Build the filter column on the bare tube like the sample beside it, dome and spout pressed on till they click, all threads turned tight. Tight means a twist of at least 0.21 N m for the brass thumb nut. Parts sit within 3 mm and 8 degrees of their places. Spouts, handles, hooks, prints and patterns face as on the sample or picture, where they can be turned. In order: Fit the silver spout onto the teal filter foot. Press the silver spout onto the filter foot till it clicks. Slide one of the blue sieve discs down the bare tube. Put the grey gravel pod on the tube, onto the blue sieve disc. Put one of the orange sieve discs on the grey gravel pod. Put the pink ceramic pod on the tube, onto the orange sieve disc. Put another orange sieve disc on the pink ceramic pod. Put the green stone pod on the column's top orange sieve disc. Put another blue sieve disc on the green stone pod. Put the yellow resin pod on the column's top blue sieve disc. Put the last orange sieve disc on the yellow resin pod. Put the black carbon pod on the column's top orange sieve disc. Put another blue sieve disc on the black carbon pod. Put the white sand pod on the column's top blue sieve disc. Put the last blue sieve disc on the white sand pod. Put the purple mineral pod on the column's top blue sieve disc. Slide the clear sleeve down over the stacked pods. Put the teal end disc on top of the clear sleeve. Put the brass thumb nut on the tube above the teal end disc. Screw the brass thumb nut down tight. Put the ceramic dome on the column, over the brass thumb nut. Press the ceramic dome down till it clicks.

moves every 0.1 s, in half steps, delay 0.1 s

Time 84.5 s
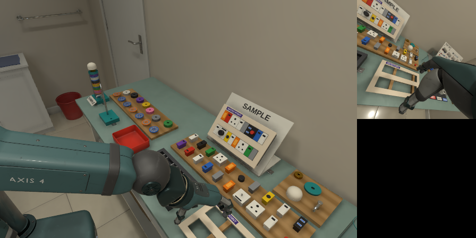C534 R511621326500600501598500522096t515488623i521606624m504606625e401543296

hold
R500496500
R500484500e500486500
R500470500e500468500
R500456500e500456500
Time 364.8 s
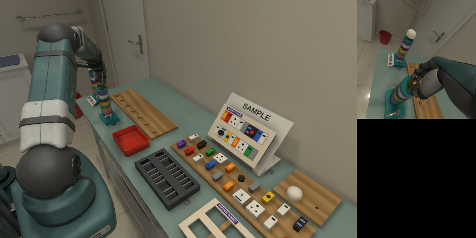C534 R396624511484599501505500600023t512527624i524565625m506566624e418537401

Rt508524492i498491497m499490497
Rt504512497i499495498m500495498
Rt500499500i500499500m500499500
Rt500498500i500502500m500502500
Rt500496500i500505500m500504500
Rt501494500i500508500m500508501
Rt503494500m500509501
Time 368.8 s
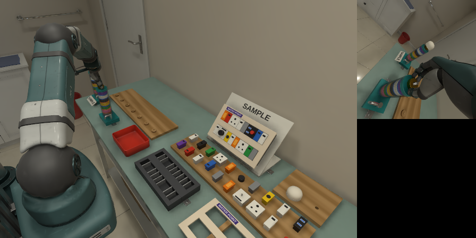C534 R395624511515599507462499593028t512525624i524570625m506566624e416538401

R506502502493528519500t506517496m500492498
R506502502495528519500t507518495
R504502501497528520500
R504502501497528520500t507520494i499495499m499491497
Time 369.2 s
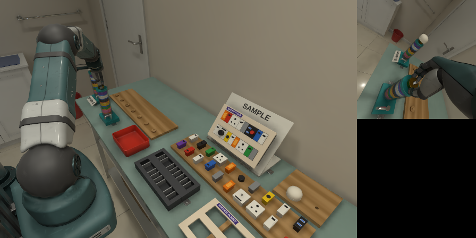C534 R395624511502600500481500598024t512527624i524566625m507566625e417538402

R504502501497528520500
R504502501499528519500t508521494i499493499m499490497
R502502501501522515500t508522493i499493498m500489496
Rt509523493i499492498
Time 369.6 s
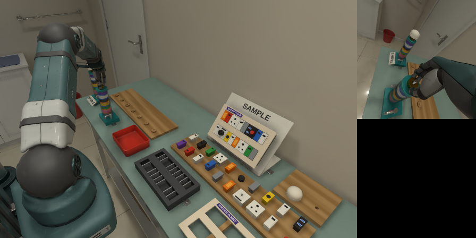C534 R396624511488599500501500600024t512527624i524566625m506566624e418537402

Rt510524492
Rt510525492i498491498m499489496
Rt511526491i498491497m499488495
Rt506513497i499495499m500494498
R497504501499502502500t501500500i501500500m501500500
Rt500498500i500502500m500502500
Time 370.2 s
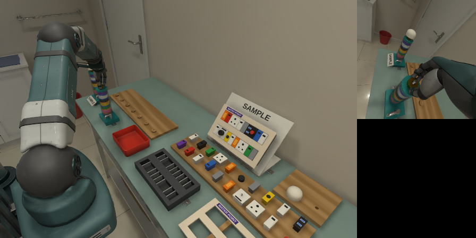C534 R396624511485599501505500600023t511527624i524566625m506565624e418537401

Rt500496500i500504500m500504500
Rt502494500i500507500m500507501
Rt504493500i500506500m500509501
R500502500t505494500m500509501
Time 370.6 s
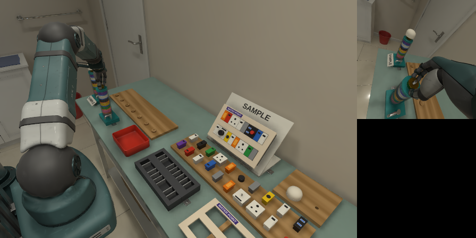C534 R396624511484599501506500600031t510523624i524570625m506568624e418537401

Rt504498500i499501500m500509502
Rt501501500m500507502
Rm500506502
Rm500503501
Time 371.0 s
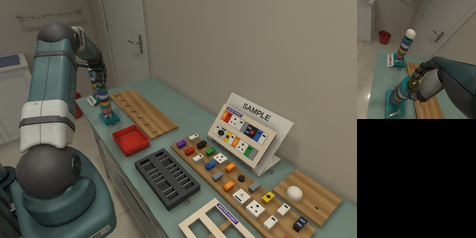C534 R396624511484599501506500600041t515519624i524574625m506578625e418537401

Rm500497500
Rt501507500i500497500m500496499
R498498499502492494500t501516497i499492499m500492498
R496498499503480486500t501513498i500494499m500494498
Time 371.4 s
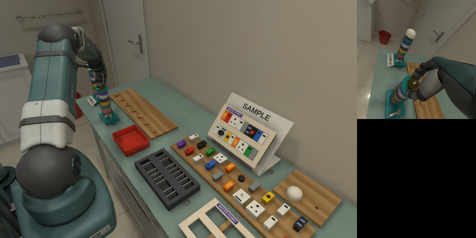C534 R396624511484599501505500600039t515521624i524572625m506577625e418537401

R496498500505472481500t500506499i500499500m500498500
R496498500507468477500t499492501i501506501
R496498500507466477500t499491501i501507501m500501501
R496500499507466477500t499492501i500504500
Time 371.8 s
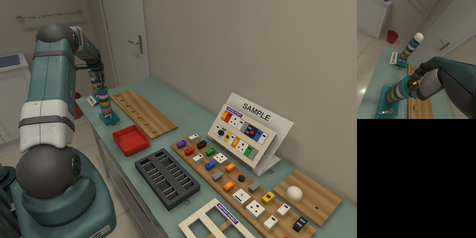C534 R395624511498600503485497599035t515523624i524571625m506574625e418537401

R496500499507466477500t500498500i500501500
R496498499507468477500t500501500
R497500497505468476500
R497500497505468476500
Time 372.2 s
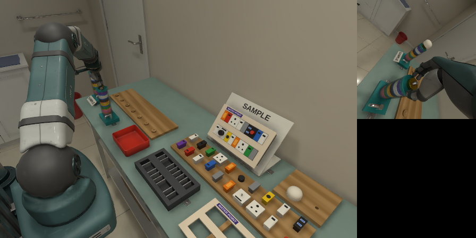C534 R395623511515599509462498592040t515519624i524574625m506574625e417537401

R497500497504476482500
R496498499504488491500
hold
R500500500
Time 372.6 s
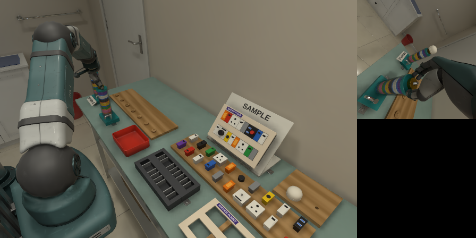C534 R395623511524596514449500586039t515519624i524574625m506574625e416537401

Rt500512500i500488500m500488500
hold
Rt500512500i500496500m500488500
Rt501506498i499495498m500500499
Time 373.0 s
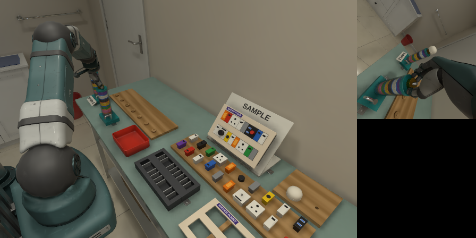C534 R395623511523596514449500586029t515524625i525570627m507566626e416537401

R503502499497506503500t501508497i499495498m500500498
R504502501494516511500t501508497i499494498m500499497
R504502501492524516500t501509497m500497498
R506500502490528520500
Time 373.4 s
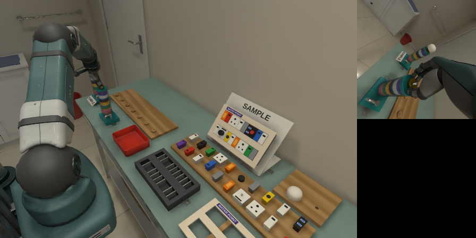C534 R395623511519598510455499589028t514525624i525570625m507567625e416537401

R506500502490528520500t502512498i499492499m499495499
R505500504493528519500i499495499m499494498
R506500502495526519500t503513497i499495499m500493498
R506500502496528518500t505515497i499494499m500493498
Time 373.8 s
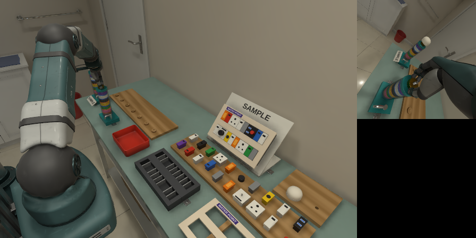C534 R395624511507600502474500597024t513526624i524565625m506566624e417538402

R506502502495528519500t506516496m500492498
R506502502497528520500t507517495i499493498
R506502500499528519500t507518495m499491497
R506502500499526519500t508519495i498492498
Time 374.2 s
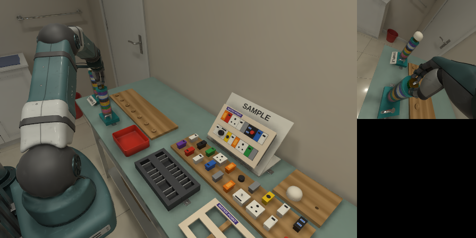C534 R395624511493600500493500600024t512527624i524564625m506566625e418538402

R504502500499522515500t508520495
R504502500499512508500t508521494i498491497m500490497
R502502501
R502502501t509523493i498490496m500489496
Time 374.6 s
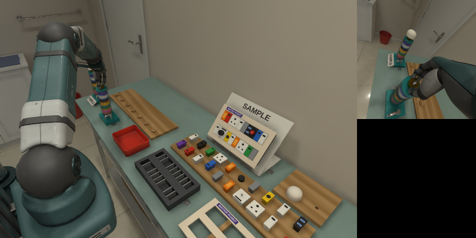C534 R395624511484599501505500600023t512527624i525565625m506566625e418537401

hold
Rt505512497i499495498m500494498
Rt499500500i500500501m500500501
Rt500498500i500502500m500502500
Rt500496500i500504500m500504500
Rt502494500i499508500m500507500
Rt503494500i499508500m500508501
Rt503497500i499505500m500509501
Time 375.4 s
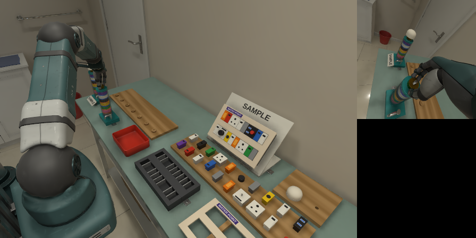C534 R395624511484599501505500600032t512523624i525569625m506569624e418537401

Ri500501500m500507501
Rm500506501
Rm500503501
Rm500497500
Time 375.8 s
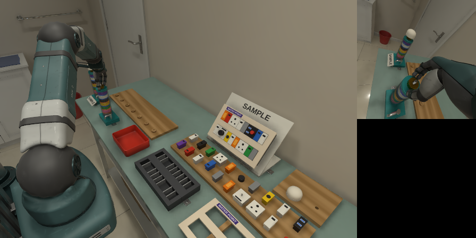C534 R396624511484599501505500600041t514519624i524574625m506578625e418537401

Rm500496500
Rm500496500
R500500500501494496500
R498500499505482487500m500497499
R496498499505472481500
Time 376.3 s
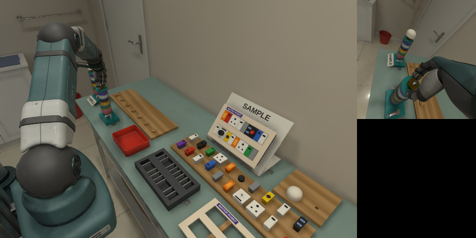C534 R396624511485599501504500600040t514519624i524574625m506576626e418537401

R494498498505468476500
R494498498505466476500
R496500499507466477500m500500501
R497500497507468477500
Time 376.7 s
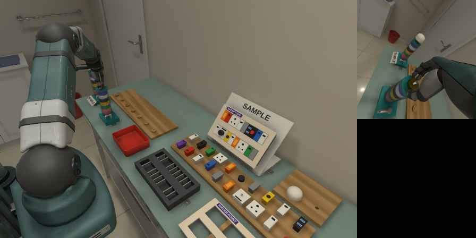C534 R395624511501600503482497598039t514519624i524574625m506573625e417537401

R497500497507468477500m500501500
R497500497507468477500
R496500499507468477500
R496498499504476482500
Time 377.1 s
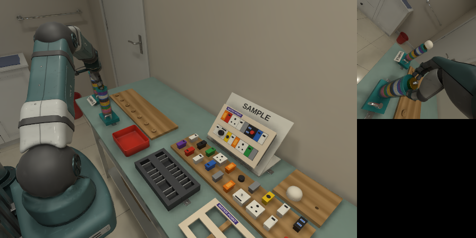C534 R395624511516598510459498591039t514519624i524574625m506574625e416537401

R498498499504488491500
hold
R500500500500500500500
Rt501511500i500488500m500489500
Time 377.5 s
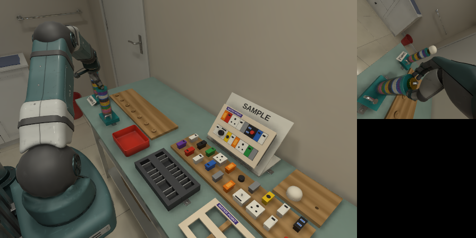C534 R395623511523596514449500586039t514519624i524574625m506574625e416537401

hold
R501500498t500511500i500496500m500488500
Rt501504499i499495498m500501499
Rt501506498i498494498m500501498
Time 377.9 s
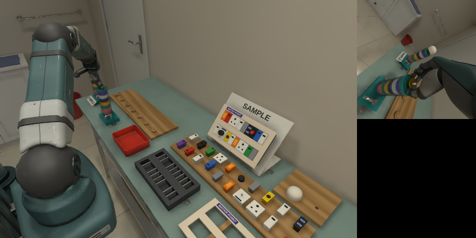C534 R395623511523596514449499586028t515525625i525570626m507565626e416536401

Rt501507498i498493498m500499498
R503502499497506503500t501505499i499494499m500499500
R504502501492516510500
R506502502490524515500
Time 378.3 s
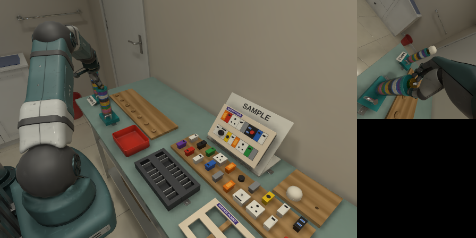C534 R395623510522597513450499587029t514525624i524570626m506566624e416537401

R507502503491528518500t502506499
R507502503493528519500t502507499i499494499m500498499
R506500502493528519500t502510498i499496499m500494498
R506500502493528519500t501511498
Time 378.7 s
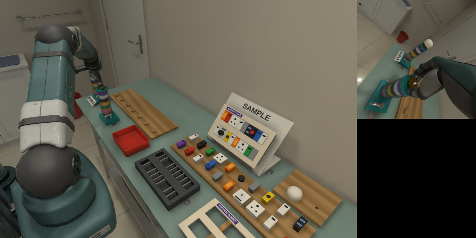C534 R395623511512599504467500594026t515525624i524566625m507567625e417538402

R506500502495528519500t502512497i499496499m499493498
R506500500497528518500t502513497i500495499m499492498
R506500500497526518500t503514496
R506502500499528519500t504514496i499494499m500492497
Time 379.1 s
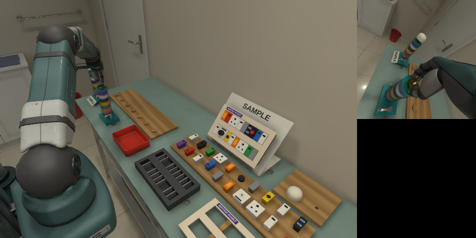C534 R395624511498600500486500599024t513527624i524565625m506566625e417538402

R504502500499528519500t505515496m500491496
R504500500501522515500t506516496i498493498
R504500501499512508500
Rt508518495i498492498m499489496
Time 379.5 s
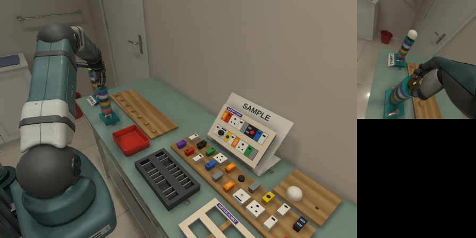C534 R395624511485599501504500600023t511527623i525565625m507566625e418537401

hold
Rt509520495i498492498m499488496
Rt505510498i499496499m500494498
Rt500500499i500500499m501500500
Rt500498500i500502500m500502500
R503502499t500496500i500504500m500504500
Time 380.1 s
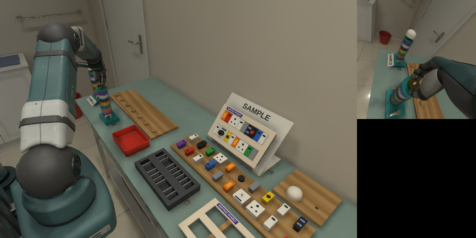C534 R395624511484599501505500600026t510525623i525566625m507567625e418537401

Rt502494500i500509500m500507500
Rt504494501i499509500m500508501
R502500501t504497501i499505500m500508501
Rm500506501
